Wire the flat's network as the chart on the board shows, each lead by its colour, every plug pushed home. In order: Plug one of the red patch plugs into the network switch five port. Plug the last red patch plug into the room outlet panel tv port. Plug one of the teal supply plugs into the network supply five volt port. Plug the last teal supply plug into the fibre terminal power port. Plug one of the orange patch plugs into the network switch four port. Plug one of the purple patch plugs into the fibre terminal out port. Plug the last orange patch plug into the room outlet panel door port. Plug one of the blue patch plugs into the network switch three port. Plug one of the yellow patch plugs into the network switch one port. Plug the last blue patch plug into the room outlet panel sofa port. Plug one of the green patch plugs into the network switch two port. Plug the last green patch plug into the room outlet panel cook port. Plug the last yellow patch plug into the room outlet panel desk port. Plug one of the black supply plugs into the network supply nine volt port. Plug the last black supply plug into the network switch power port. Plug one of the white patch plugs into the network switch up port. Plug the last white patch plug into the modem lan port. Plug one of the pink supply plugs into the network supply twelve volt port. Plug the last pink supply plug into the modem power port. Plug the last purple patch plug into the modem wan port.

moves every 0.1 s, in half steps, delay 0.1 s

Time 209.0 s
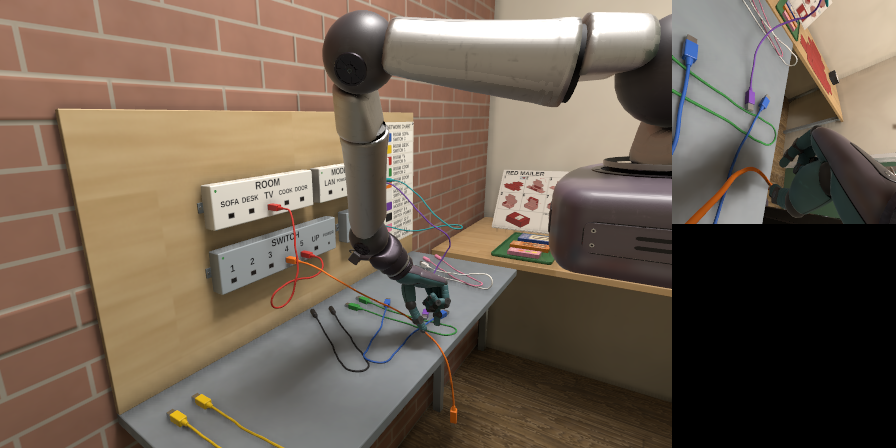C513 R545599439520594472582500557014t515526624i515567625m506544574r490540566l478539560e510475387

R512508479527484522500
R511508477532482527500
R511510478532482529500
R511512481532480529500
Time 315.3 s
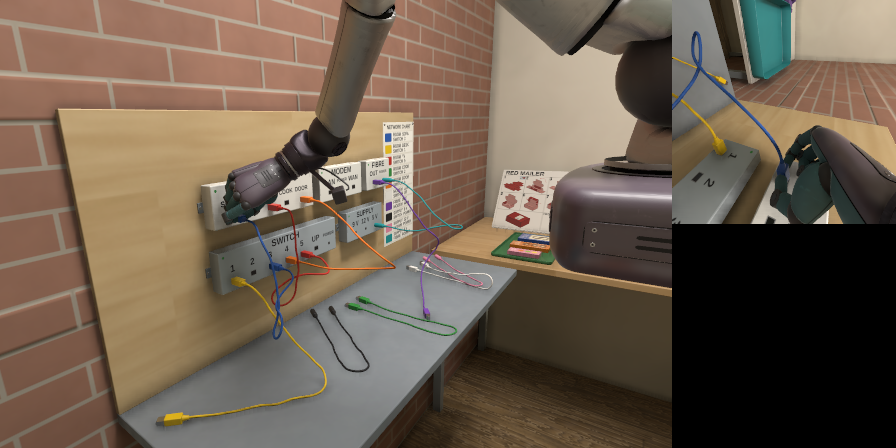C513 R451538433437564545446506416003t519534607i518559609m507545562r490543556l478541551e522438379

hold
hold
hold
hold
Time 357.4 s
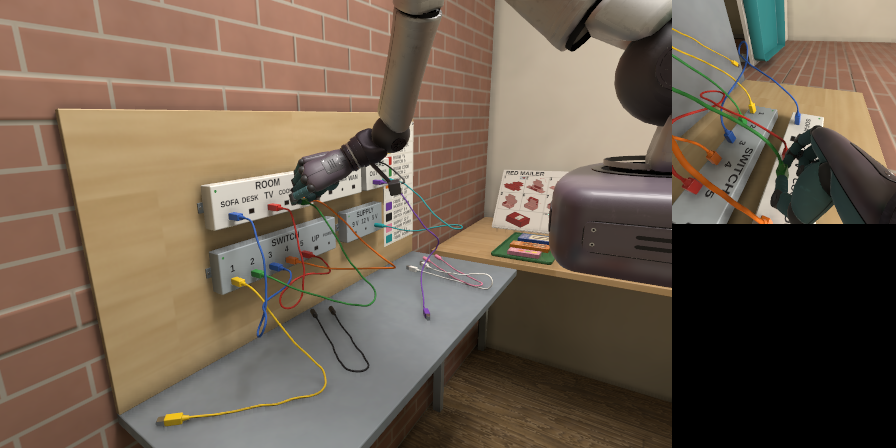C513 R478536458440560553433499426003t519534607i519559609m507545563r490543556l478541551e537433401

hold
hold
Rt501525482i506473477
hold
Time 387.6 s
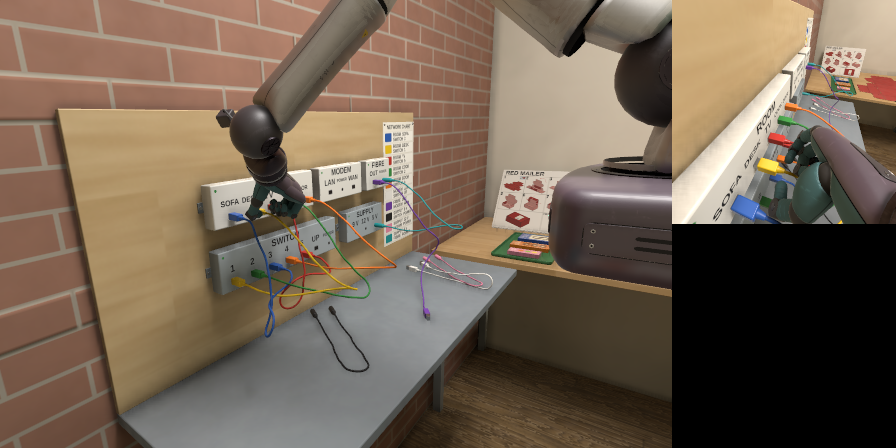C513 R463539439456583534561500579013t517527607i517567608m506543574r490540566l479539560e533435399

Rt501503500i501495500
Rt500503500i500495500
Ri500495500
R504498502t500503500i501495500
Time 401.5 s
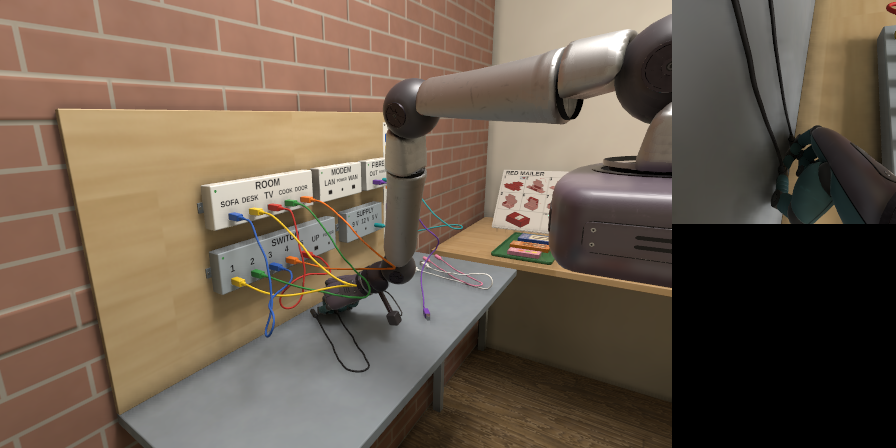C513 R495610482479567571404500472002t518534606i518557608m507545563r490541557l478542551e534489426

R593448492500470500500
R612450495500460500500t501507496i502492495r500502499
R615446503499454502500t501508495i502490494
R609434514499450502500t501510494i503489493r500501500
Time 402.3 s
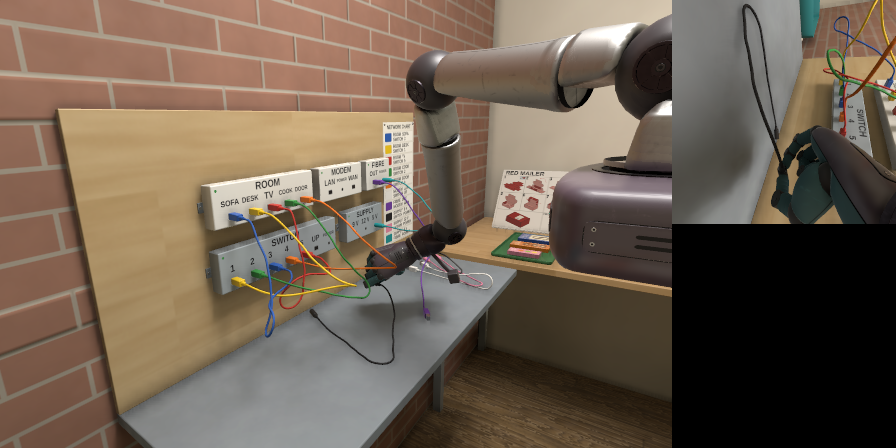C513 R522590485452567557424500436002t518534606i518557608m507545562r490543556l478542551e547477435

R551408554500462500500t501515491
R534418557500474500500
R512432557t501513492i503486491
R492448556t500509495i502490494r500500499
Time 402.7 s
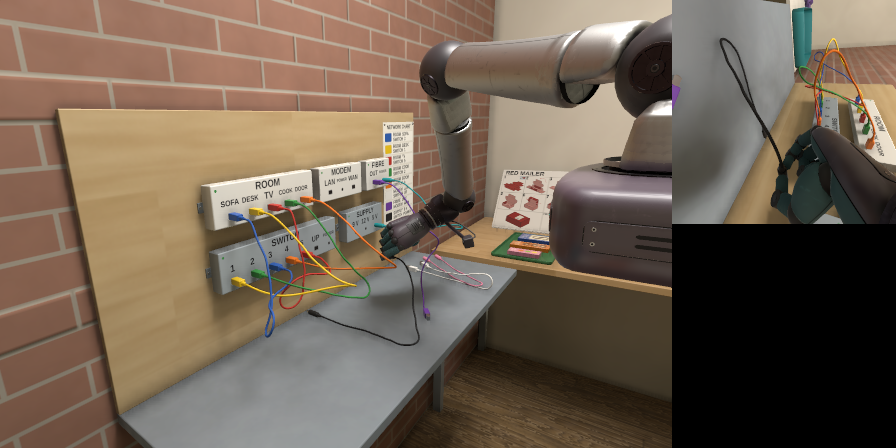C513 R529577493442567546438500422002t518534606i518557608m507545562r490543556l478542551e553474438

R478464554t500506496i501493496
R467476549
R464486542
R463490540
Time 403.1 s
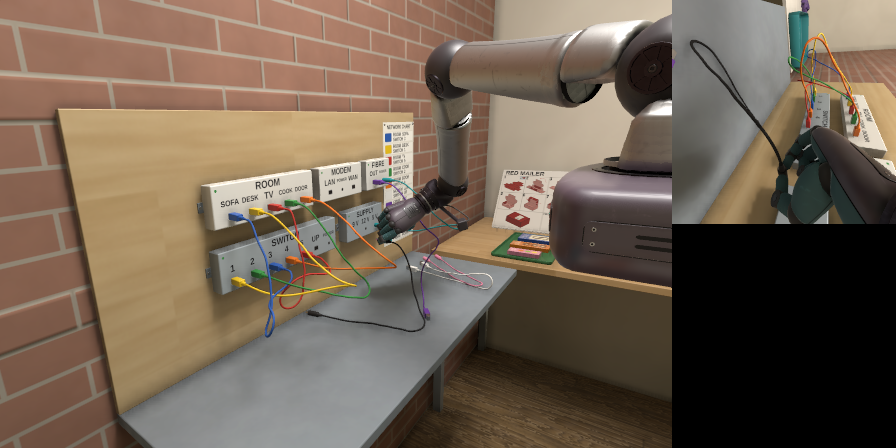C513 R526571501441567545439500421002t518534606i518557608m507545562r490543555l478542551e554475439

R463492535
R464494533
R468496529
R469496527
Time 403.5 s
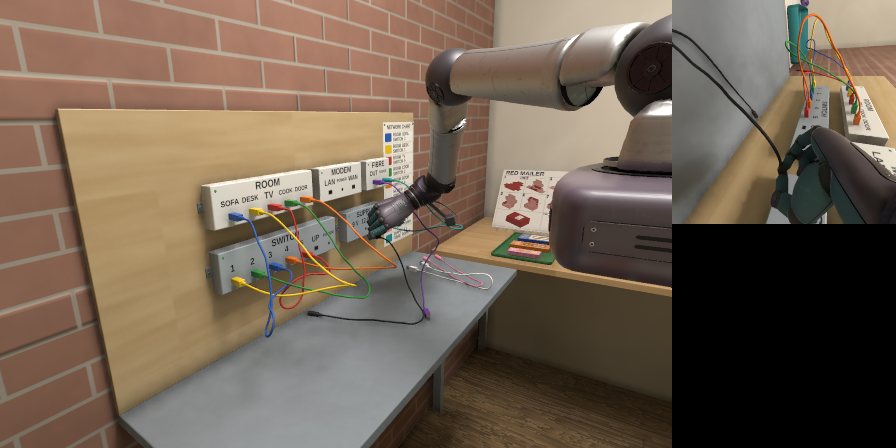C513 R520570507441567545439500421002t518534606i518557608m507545562r490543555l478542551e555479440

R476496522
hold
hold
R498498499
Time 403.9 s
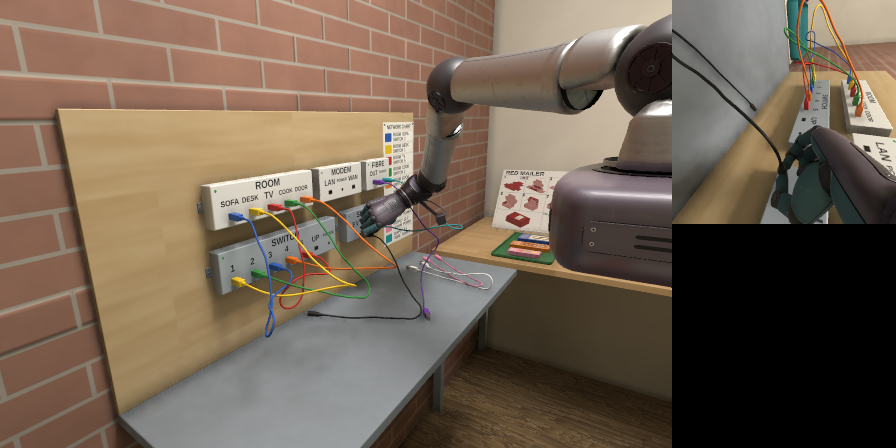C513 R516570511441567545439500421002t518534606i518557608m507545562r490543555l478542551e555482440

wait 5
R499498497
hold
hold
R498500504501490498500
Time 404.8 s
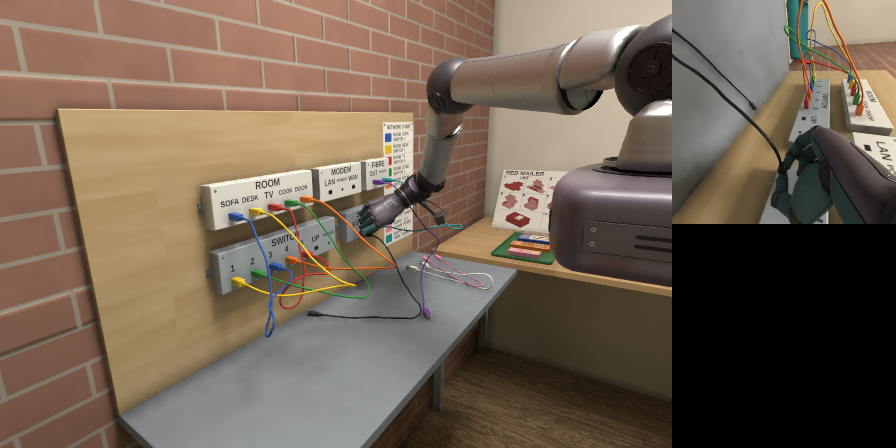C513 R516570511441567546439500421002t518534606i518557608m507545562r490543555l478542551e555482440

R496500509501484498500
R495502511500484500500
R492500507
R494500504
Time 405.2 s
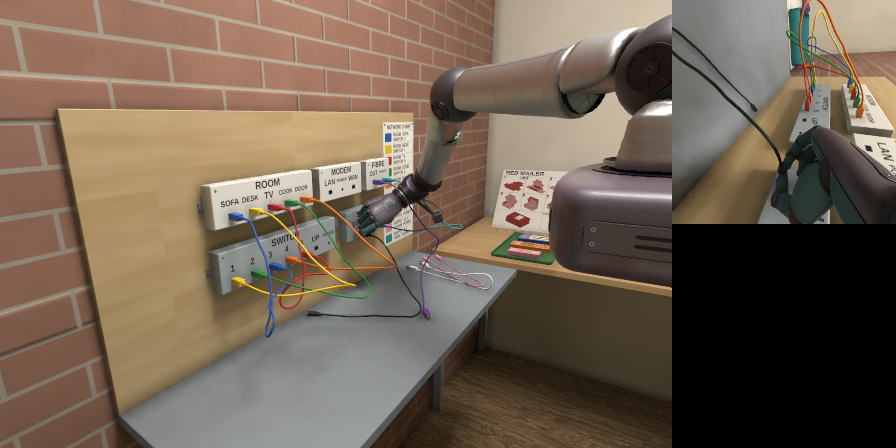C513 R515571513438567541445500417002t518534606i518557608m507545562r490543555l478542551e558487441

R493498501500498500500
R496498500
R497498501
hold
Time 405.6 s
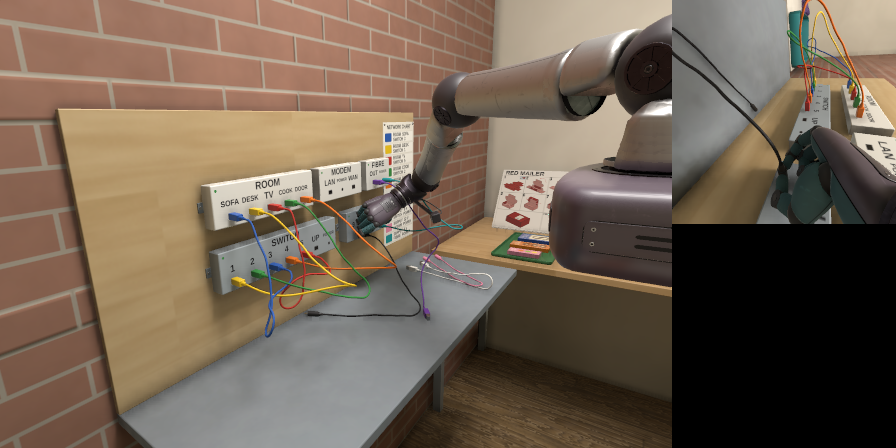C513 R514571513438567541445500416002t518534606i518557608m507545562r490543555l478542551e558488442

hold
hold
Rt499505497
hold
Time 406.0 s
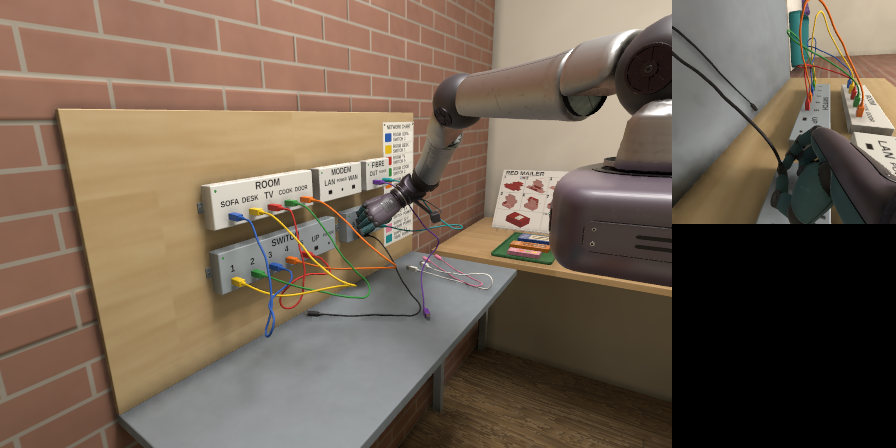C513 R514571513438567541445500416002t518534606i518557608m507545562r490543555l478542551e558488442

hold
R499496497
R496496498t499506496i502492495
R496494500t499508495i502490494
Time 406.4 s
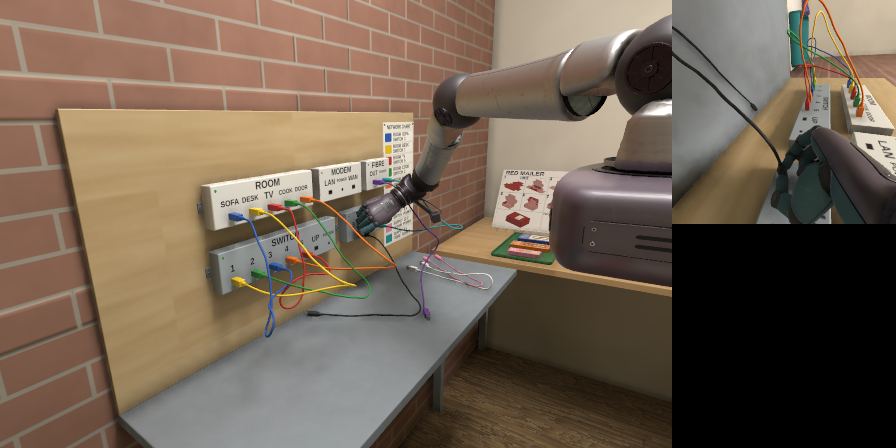C513 R514571513438567541445500416002t518534606i518557608m507545562r490543555l478542551e558488442

R495494502t499506496i502492495
R492494503t499508495i502490494
R490496502t499510494i502488493
R489498504t499511493i502487492
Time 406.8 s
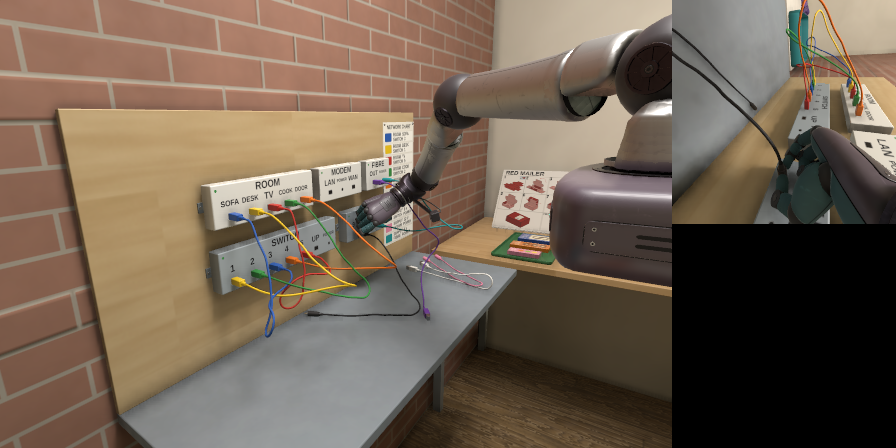C513 R513570514438567541445500416002t518534606i519557608m507545562r490543555l478542551e559488442

R489498504t500513493i503486491
R487498505t500514492i503484490
R488498505
R489498504
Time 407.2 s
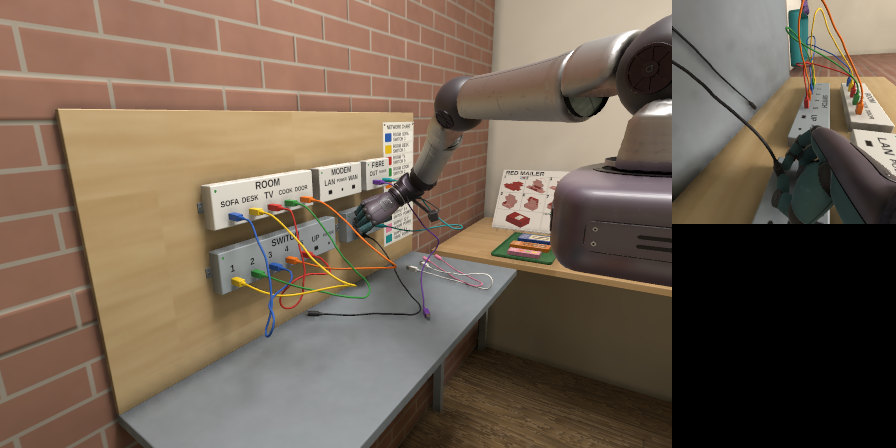C513 R512570514438567540445500416001t518535605i519556608m507545562r490543555l478542551e559490442

hold
hold
hold
hold
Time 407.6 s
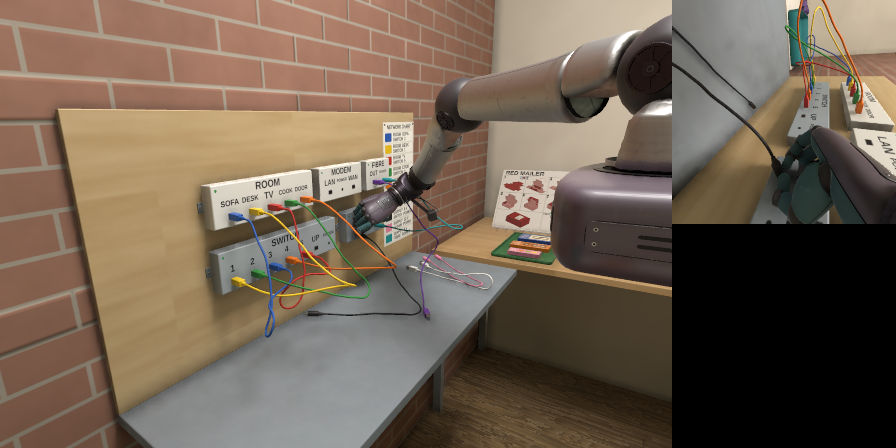C513 R512570515438567540445500416000t518536604i518557608m507545562r490543555l478542551e559490442

hold
Rt501511495i504484488
hold
hold
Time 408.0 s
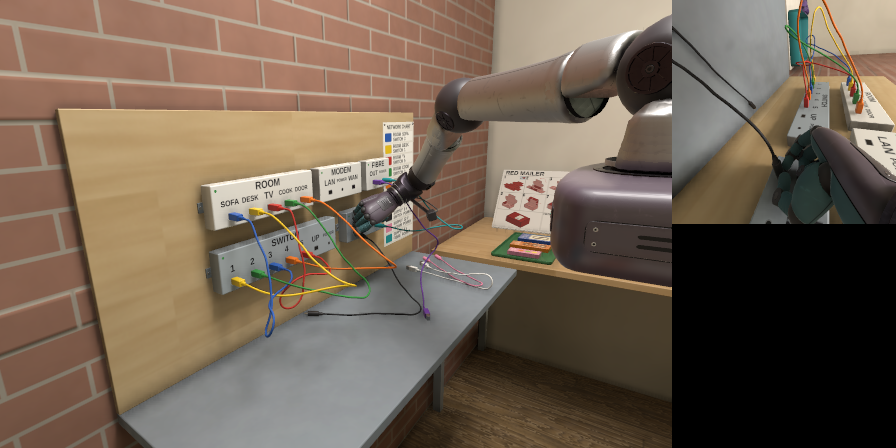C513 R512570515438567540445500416000t518536603i518557609m507545562r490543555l478542551e559490442

hold
Rt500510497
hold
hold
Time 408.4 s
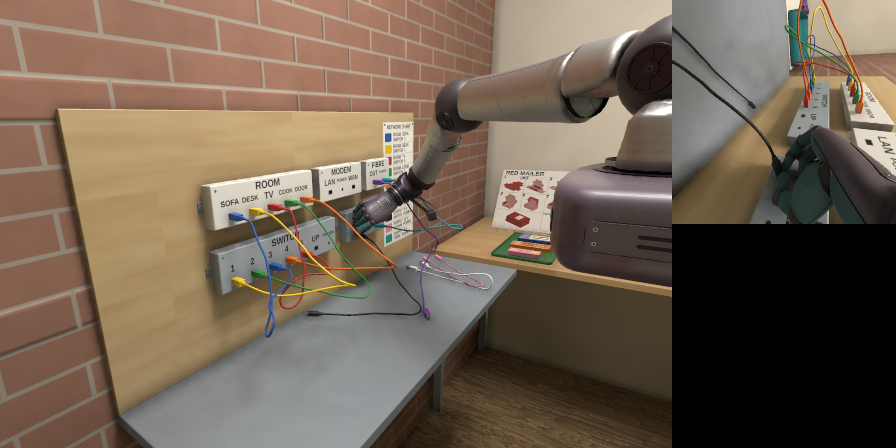C513 R512570515438567540445500416000t518536603i518557609m507545562r490543555l478542551e559490442

hold
hold
R501500498i504483487
R505498494
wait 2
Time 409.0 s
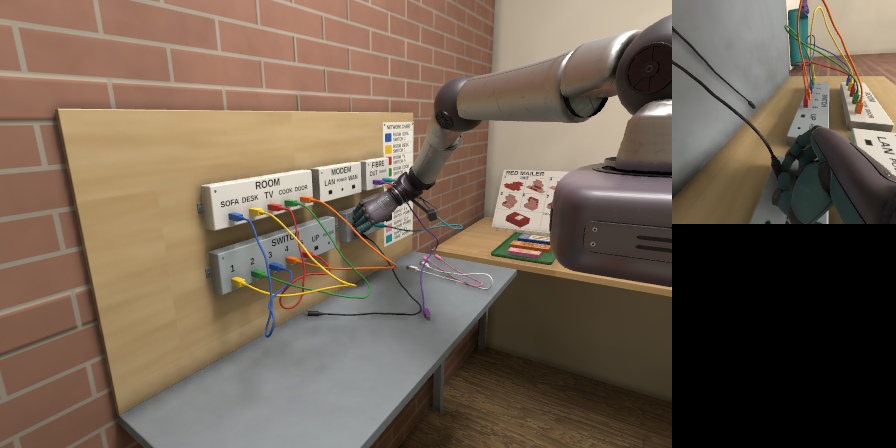C513 R512570514438567540445500416000t518536604i518556608m507545562r490543555l478542551e559489442

hold
hold
hold
R504502495
R513500486
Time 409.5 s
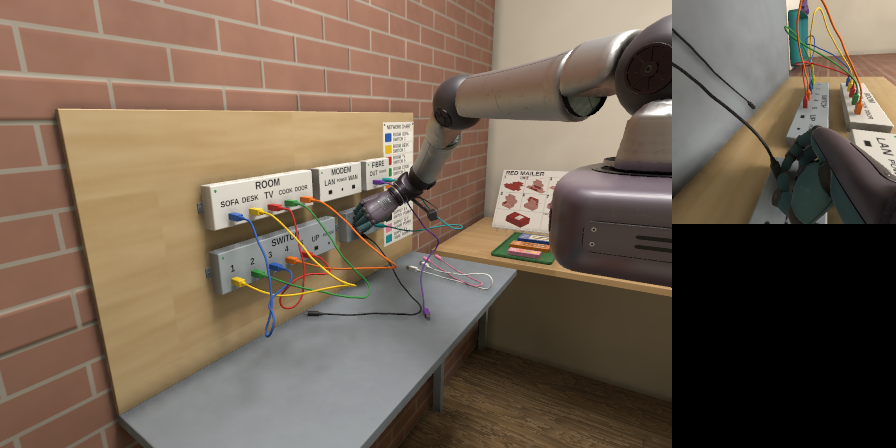C513 R512569514438567541445500416000t518535605i519555608m507545562r490543555l478542551e559489442

R523500480
R526502479t502513494i502489495
R519502485t502511495i502490496
R514504489t500501503i499501503m500498512r500497511l501497509
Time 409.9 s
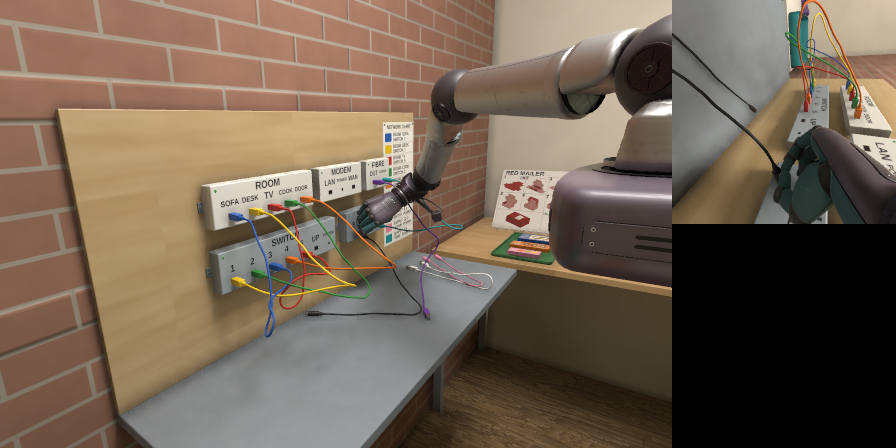C513 R515570512438567541445500416000t517539604i520550605m507545562r490543555l478542551e558486441

R510506494t500503502
R507504495t500504501
Rt501505497i501495498m499501502r500500501l500500501
Rt502510493i502489493m500500497r500500497l500500498
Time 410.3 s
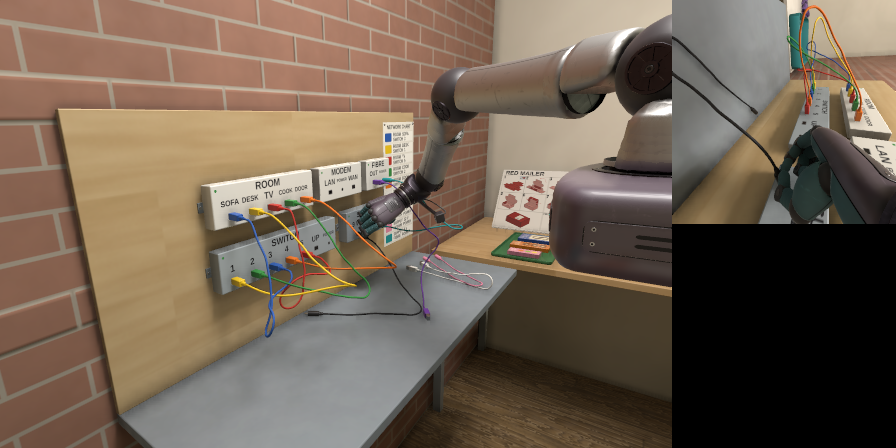C513 R516571511438567541445500416000t517541607i519552608m507543574r490540566l479539560e558485441

Rt503516488i504484488l501500497
R501498498t503516489i503485489m500500497r500500497
Rt503515490i503486490m500500498
R501494498t502506494i502495495m499500500r500501500
R501492498t501494499i499509499m500500502r500500502l500500502
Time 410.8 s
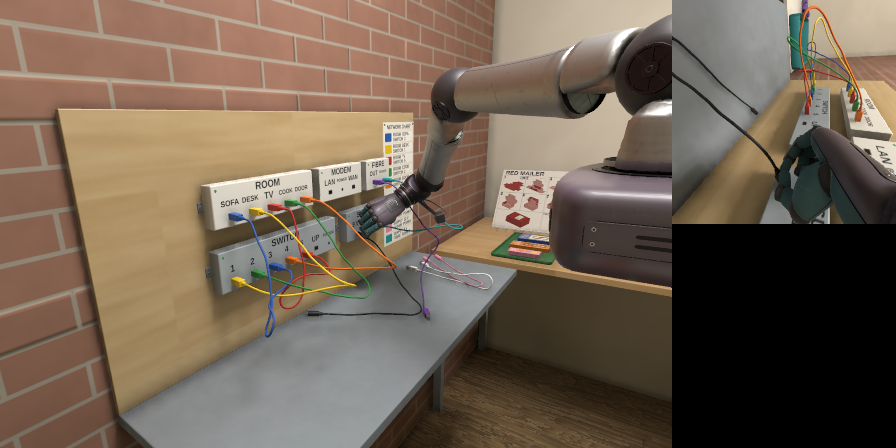C513 R516571511438567541445500416000t517541606i520550607m507543570r490540562l479539557e558485441

R502492496500502500500t500486501i498516501m500500505l500500503
R503494495500504500500t499486502i495516502r500500502l500500502
R503496495500506500500t499491501r500500502l500500501
R505500494500508500500t500498500i498502500
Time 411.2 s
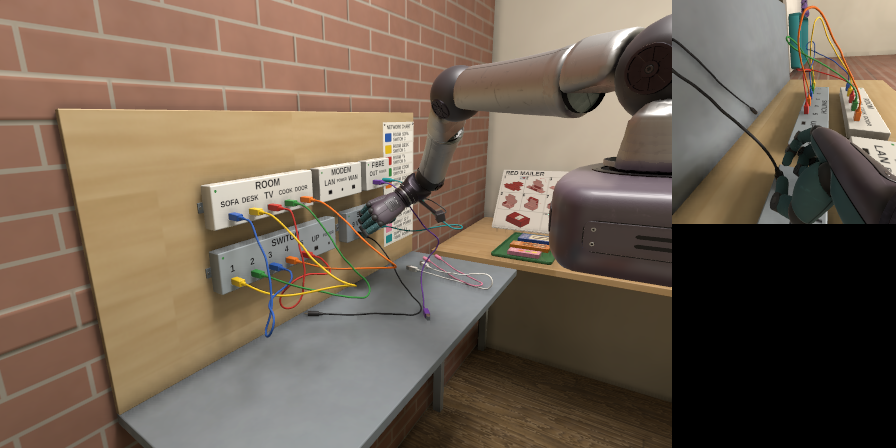C513 R517570511438567541444500417011t517528606i519566607m506543574r490540565l479539559e557484441

R507506495500508500500
R507514495500510500500
R506516496502508501500
R505514498502508501500i500499500
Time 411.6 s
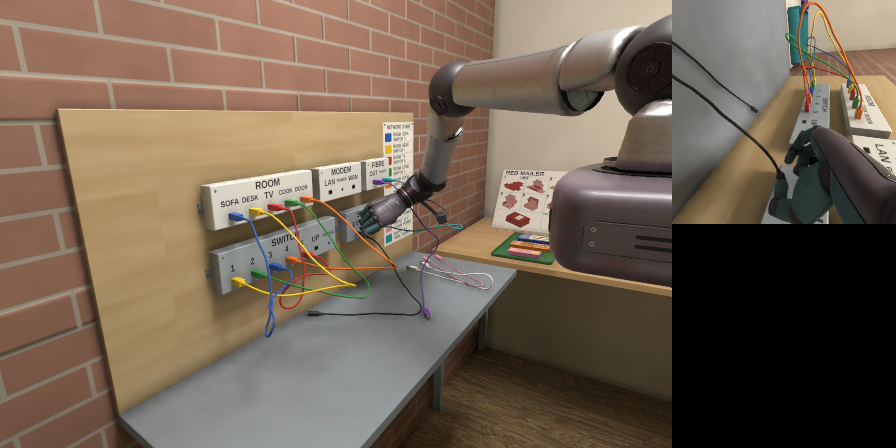C513 R517571511440567544441500420012t517528606i517566607m506543575r490540566l479539559e556483441

hold
R504504497500502500500
hold
hold
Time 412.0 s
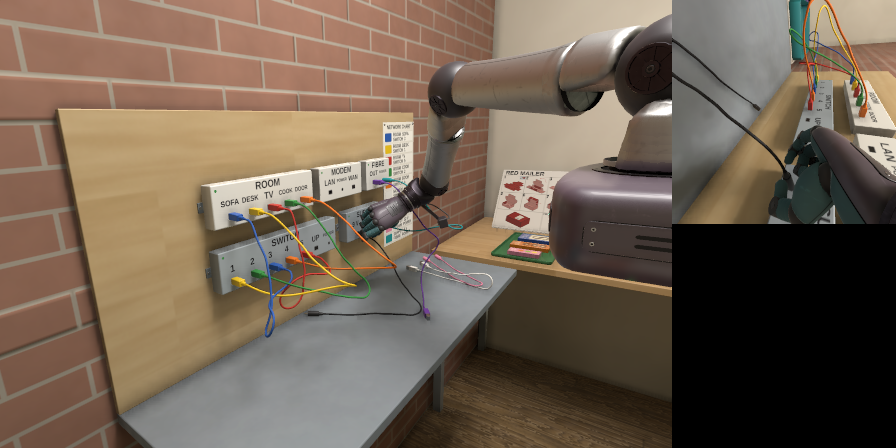C513 R518573511441567546439500421012t517528606i517566607m506543575r490540566l479539559e556483441

R501498498
hold
R499498497t500505500i500495500
R497498496
R496498494i500495500
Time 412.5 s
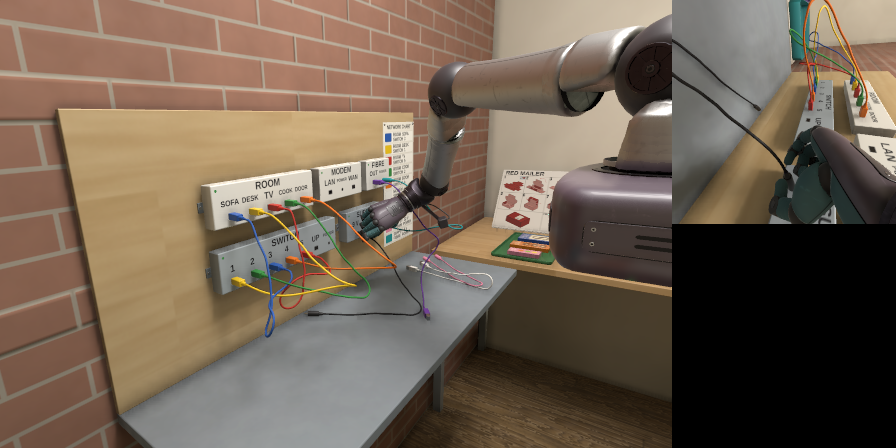C513 R518573511441567546439500421007t517531606i518562608m506543575r490540566l479539559e556483441

Rt500502500i500495500
Ri500495500
Rt500502500i501495500
R501498498t500503500i501495500
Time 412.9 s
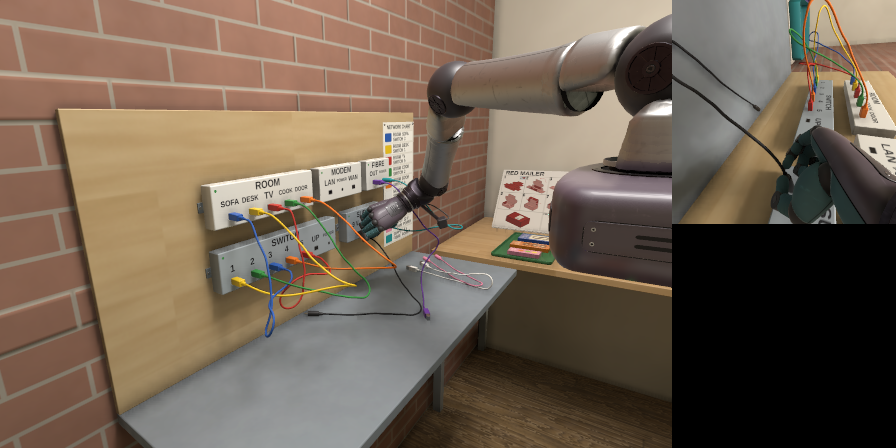C513 R517573510441567546439500421001t517534606i518557608m506543575r490540566l479539559e556483440

R498498499t500503500i500495500
Rt500503500i500495500
R498500499t500501500i500498500
Rt500504498i501495497m500500499
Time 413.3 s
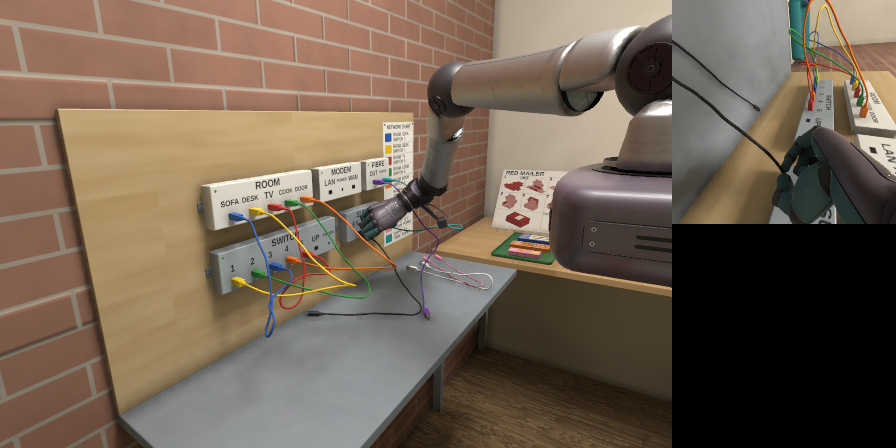C513 R517573510441567546439500421000t517536607i519553609m506543574r490540566l479539559e556483440

Rt501512493i502488492m500500497r500500497l500501498
Rt502517489i504483488l501500497
Rt502517489m500500497r500500497l501500497
Rt501515491i502486490m500500497r500500497l501501498
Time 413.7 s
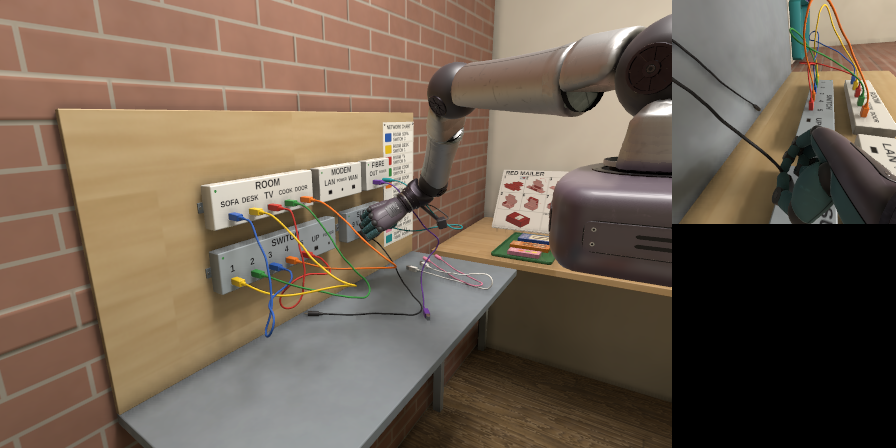C513 R517573510441567546439500421000t518537605i520551607m506543571r490540563l479539557e556483440

Rt501513493i502488492m500500497r500500497l500500498
R500494500t501510495i502491494m500500497r500500497l500500498
R499490502t500507497i501494496m500500497r500501498l500501498
R499486502t500504499i501496498m500501499l500501499
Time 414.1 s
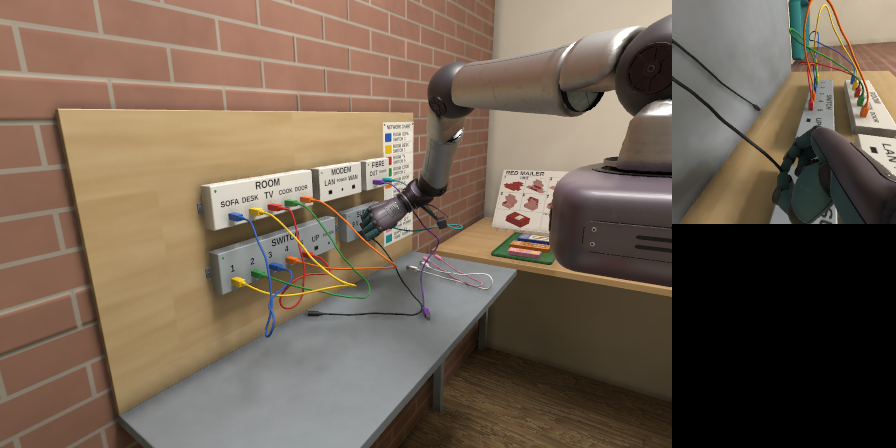C513 R517573511441567546439500421000t518537606i519551607m507544567r491540559l479540554e556483440

R498484504m500500501r499501501l500500501
R497484505
R495488506
R490490506t500506498i500495497m500500501r500500501l500500501
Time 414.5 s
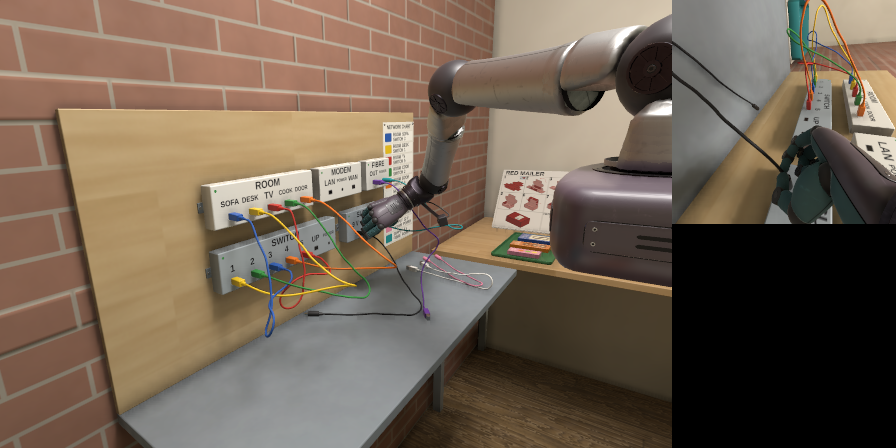C513 R518571511442567545439500421000t518537606i521551608m506544568r490541560l479540555e556482441

R486496506
R480498508t500507497i500493496
R476498513
R475498515t500508497m500500499l501500499
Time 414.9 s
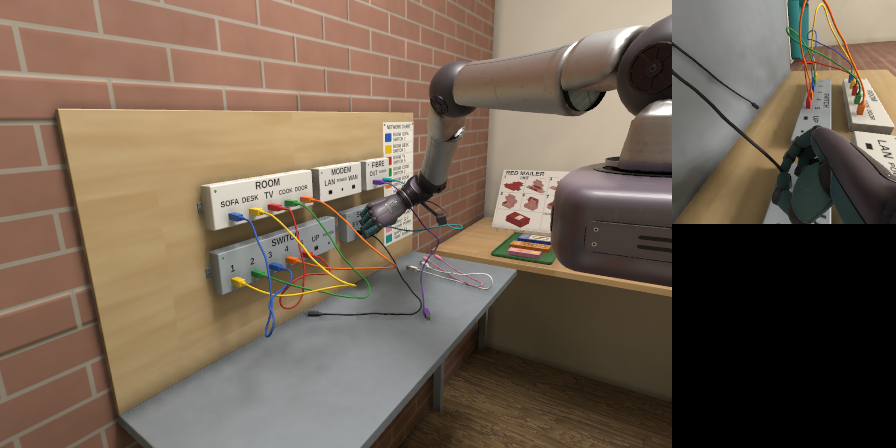C513 R517571512442568545439500421000t518537605i519551607m506544569r490541561l478540556e556483441

R472494517t500509497i501492496r500501499
R472494515
Rt500510497i501491496m500500499
hold
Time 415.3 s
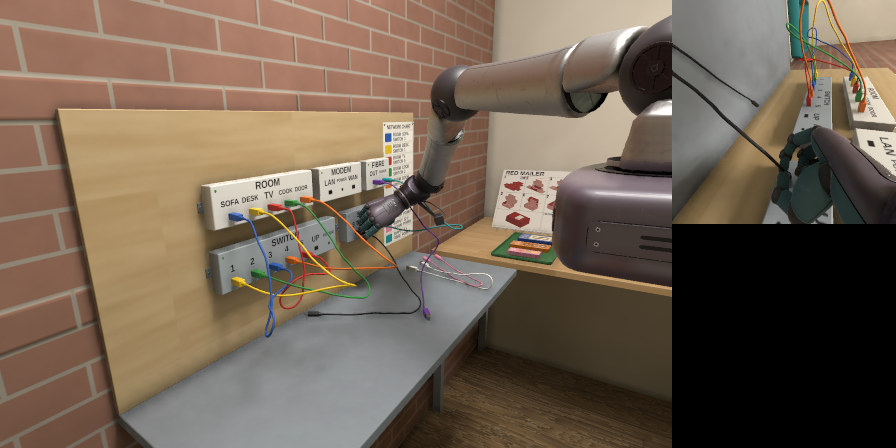C513 R516571513442568545438500421000t519538604i522551606m507544568r490542560l479540555e557485441

Rt500510496i500490495m500501499r500500499l500501499
hold
Rt500511496i502489495m500500499r500500498
hold
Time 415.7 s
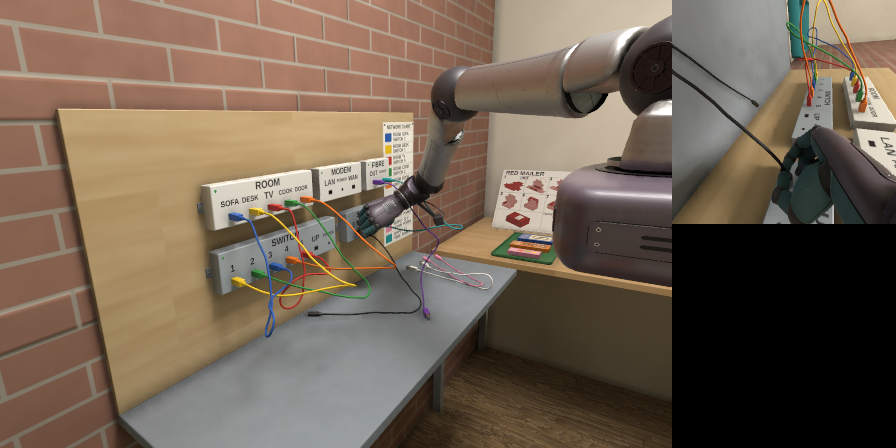C513 R516572513442567545438500421000t519538603i520551605m507544566r490542559l478541554e557485441

R482494509m500500499l500500499
R492496503t499504500i500498499m500500502r500500502l501499501
R501498498500500500500t499494504i498511502m500500506l501499504
R502498496t498490502i497518503m500499507r500499506l500500504
Rt499487503i498517502l500500503
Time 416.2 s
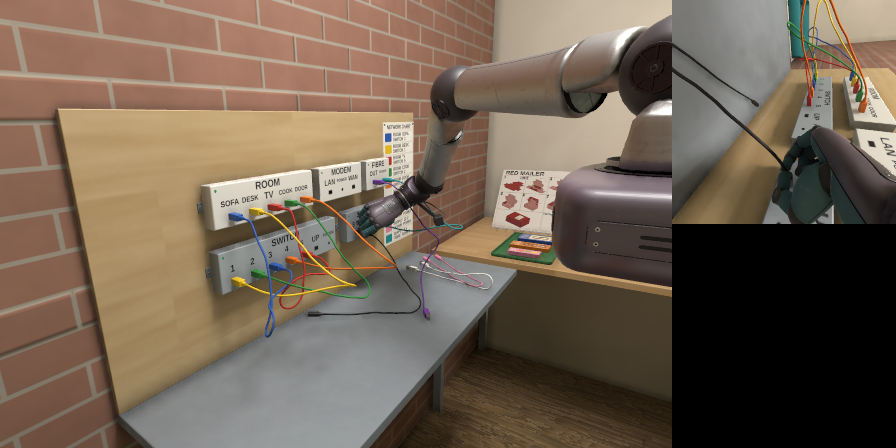C513 R515571513441567546438500421000t518535605i519556606m507544570r490541561l479540556e556485441

Rt499491501i498513501m500500502r500499504
R508494493t500496501i500503500m500500501l500500501
R516484486t500499500i500499500l500499501
R528472476
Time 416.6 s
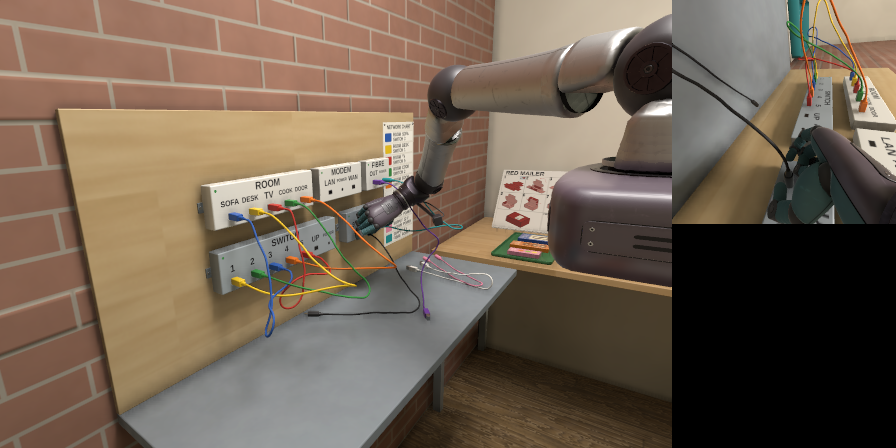C513 R516571513442567545439500421017t517524607i517571608m507543574r490540565l478540558e556484441

R544456459
R551450441l500500501
R545462413500496500500
R529484392500490500500
